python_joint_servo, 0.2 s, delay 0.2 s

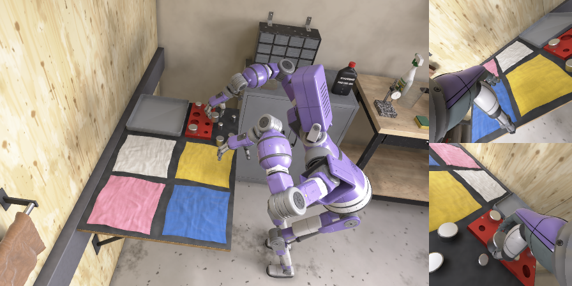R joints -12 121 54 108 92 -56 35, 558 -241 993, -1 0 -100, 98 22 -1, 38, tips 14 21 124, 25 73 125, 7 74 125, -10 42 56. L joints 151 50 -75 122 88 -99 71, 455 139 1096, 0 0 -100, -100 0 0, 96, tips 15 12 123, 21 -106 124, 4 -106 125, -13 -107 122. Torso joints 309. Base. Camera 543 1015 1980, 0 -73 -69, -99 -9 9
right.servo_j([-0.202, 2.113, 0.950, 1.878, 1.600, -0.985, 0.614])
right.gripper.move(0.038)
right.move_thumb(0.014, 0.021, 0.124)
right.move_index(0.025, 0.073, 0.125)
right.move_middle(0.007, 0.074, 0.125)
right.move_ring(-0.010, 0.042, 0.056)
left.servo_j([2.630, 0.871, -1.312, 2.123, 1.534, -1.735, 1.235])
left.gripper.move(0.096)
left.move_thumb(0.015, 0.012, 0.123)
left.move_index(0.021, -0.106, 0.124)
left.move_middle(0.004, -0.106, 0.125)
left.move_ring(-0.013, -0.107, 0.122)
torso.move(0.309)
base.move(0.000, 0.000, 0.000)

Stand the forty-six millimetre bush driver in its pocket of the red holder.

right.servo_j([-0.309, 2.320, 0.937, 1.569, 1.615, -0.936, 0.682])
right.gripper.move(0.023)
right.move_thumb(0.017, 0.049, 0.116)
right.move_index(0.022, 0.059, 0.122)
right.move_middle(0.006, 0.059, 0.120)
right.move_ring(-0.010, 0.043, 0.056)
left.servo_j([2.630, 0.872, -1.311, 2.124, 1.535, -1.734, 1.235])
